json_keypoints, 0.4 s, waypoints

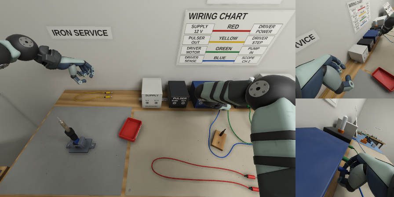R 600 -389 37, 44 -13 -89, -11 -99 10, 1, tips 14 29 90, 16 47 91, 5 38 53, -9 36 47. L 541 233 261, -18 -40 -90, -90 43 -1, 11, tips 14 -23 91, 14 -56 92, 6 -37 62, -8 -34 55. Base. Head 0 45. Camera 134 0 569, 70 0 -71, 0 -100 0
{"right": {"points": [547.9, -373.0, 144.0, 601.5, -378.7, 36.3, 599.3, -399.4, 38.3], "thumb": [14.0, 28.6, 89.9], "index": [15.7, 46.6, 91.0], "middle": [5.4, 37.8, 52.6], "ring": [-8.9, 36.1, 47.3]}, "left": {"points": [562.6, 280.4, 368.7, 526.5, 239.8, 260.5, 554.6, 226.2, 260.8], "thumb": [13.8, -22.6, 90.7], "index": [14.3, -56.3, 91.6], "middle": [5.7, -36.5, 62.5], "ring": [-8.4, -34.0, 55.5]}, "base": [0.0, 0.0, 0.000], "head": [0.000, 0.787]}

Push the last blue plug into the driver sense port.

{"right": {"points": [563.3, -367.3, 145.9, 617.2, -377.2, 38.7, 613.7, -396.8, 40.6], "thumb": [19.0, 56.4, 68.7], "index": [22.6, 22.6, 69.0], "middle": [5.4, 37.8, 52.9], "ring": [-8.8, 35.3, 47.0]}, "left": {"points": [563.5, 280.7, 368.0, 527.2, 240.0, 260.0, 555.5, 226.3, 260.2], "thumb": [13.3, -22.3, 89.9], "index": [14.2, -56.3, 91.6], "middle": [5.7, -36.6, 62.1], "ring": [-8.4, -34.0, 55.2]}, "base": [-0.2, 0.0, 0.000]}
